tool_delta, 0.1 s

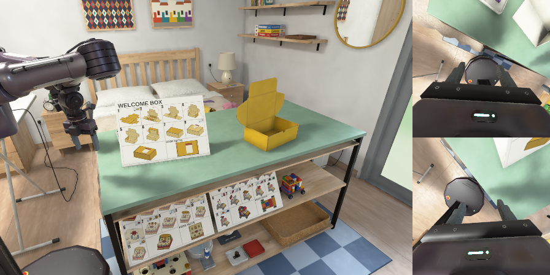R -498 465 845, 2 100 7, 99 0 -16, 73. L -663 451 1076, 25 97 0, 71 -18 -68, 74. Base. Camera 613, -1 45 89, 100 2 0

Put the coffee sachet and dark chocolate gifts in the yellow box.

R500501500500500500500 L501500501 B512529487
